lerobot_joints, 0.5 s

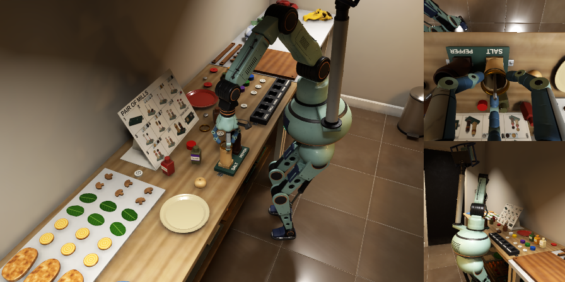R joints -44 31 95 -6 49 10, 374 367 134, 0 1 -100, 80 60 0, 48, tips 0 -30 146, 27 16 146, -30 17 146. Torso joints 294. Base. Camera 377 1540 1088, 4 -78 -63, -100 -4 -1
{"j1.pos": -43.8, "j2.pos": 31.2, "j3.pos": 94.8, "j4.pos": -5.6, "j5.pos": 49.2, "j6.pos": 10.4, "grip.pos": 34, "thumb_x.pos": 0.0, "thumb_y.pos": -29.6, "thumb_z.pos": 146.1, "index_x.pos": 27.4, "index_y.pos": 16.0, "index_z.pos": 146.3, "middle_x.pos": -30.0, "middle_y.pos": 17.1, "middle_z.pos": 146.0, "t1.pos": 294.3, "forward.pos": 0.0, "left.pos": 0.0, "turn_left.pos": 0.0}

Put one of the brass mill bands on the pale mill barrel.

{"j1.pos": -43.9, "j2.pos": 31.8, "j3.pos": 94.9, "j4.pos": -5.8, "j5.pos": 48.5, "j6.pos": 29.9, "grip.pos": 23, "thumb_x.pos": 0.0, "thumb_y.pos": -19.2, "thumb_z.pos": 142.4, "index_x.pos": 12.4, "index_y.pos": 9.0, "index_z.pos": 141.2, "middle_x.pos": -16.1, "middle_y.pos": 9.0, "middle_z.pos": 141.1, "t1.pos": 294.3, "forward.pos": 0.1, "left.pos": 0.1, "turn_left.pos": 0.0}
